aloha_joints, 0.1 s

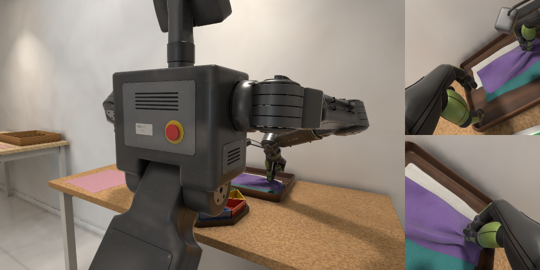R joints 85 26 -108 90 -140 56 -92, 582 -67 49, 7 7 -100, 100 1 7, 0, tips 14 41 126, 23 47 125, 6 50 127, -10 42 56, -22 42 51. L joints 43 37 -50 127 23 -93 60, 467 121 129, 13 -6 -99, -99 1 -13, 43, tips 15 -18 124, 23 -75 125, 6 -76 125, -10 -40 66, -21 -39 59. Torso joints 415. Base. Camera -444 -347 386, 84 52 -14, 52 -85 1
[0.757, 0.640, -0.878, 2.211, 0.402, -1.621, 1.055, 0.45, 0.015, -0.018, 0.124, 0.023, -0.075, 0.125, 0.006, -0.076, 0.125, -0.010, -0.040, 0.066, -0.021, -0.039, 0.059, 1.478, 0.445, -1.890, 1.571, -2.438, 0.972, -1.601, 0.00, 0.014, 0.041, 0.126, 0.023, 0.047, 0.125, 0.006, 0.050, 0.127, -0.010, 0.042, 0.056, -0.022, 0.042, 0.051, 0.415, 0.000, 0.000, 0.000]

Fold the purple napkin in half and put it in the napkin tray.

[0.757, 0.640, -0.878, 2.211, 0.402, -1.621, 1.055, 0.45, 0.015, -0.018, 0.124, 0.023, -0.075, 0.125, 0.006, -0.076, 0.125, -0.010, -0.040, 0.066, -0.021, -0.039, 0.059, 1.484, 0.448, -1.888, 1.582, -2.436, 0.981, -1.600, 0.00, 0.020, 0.082, 0.104, 0.017, 0.029, 0.116, 0.004, 0.029, 0.114, -0.011, 0.042, 0.056, -0.022, 0.042, 0.051, 0.415, 0.000, 0.000, 0.000]
